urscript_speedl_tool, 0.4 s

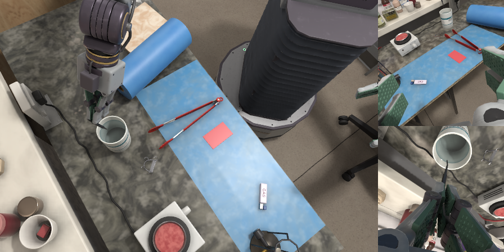R -179 604 248, -22 87 -44, 89 0 -46, 3. L 452 559 229, -86 50 -7, -12 -6 99, 112. Camera 847, 6 94 34, 100 -7 0

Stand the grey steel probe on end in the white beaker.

speedl(in_tool([0.045, 0.005, 0.086, 0.03, -0.01, 0.01]), a=5) # right
rq_move(255) # right
speedl(in_tool([0.000, 0.000, 0.000, 0.00, 0.00, 0.00]), a=5) # left
rq_move(0) # left
